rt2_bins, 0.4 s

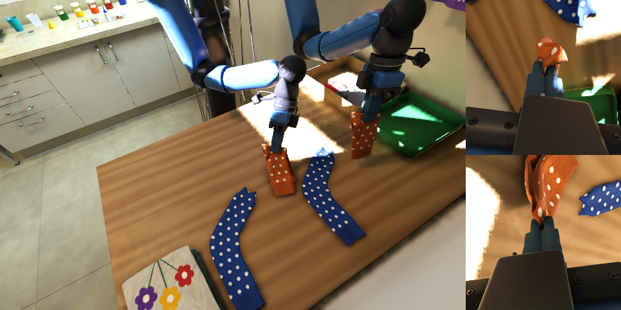R 515 -57 87, 29 -33 -90, 59 -68 43, 4. L 613 154 193, 20 -10 -97, -87 44 -22, 5. Base. Camera 876 -327 601, -60 21 -77, 43 90 -8

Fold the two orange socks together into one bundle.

0 102 141 111 122 123 128 255 128 128 128 128 128 128 237 128 128 128
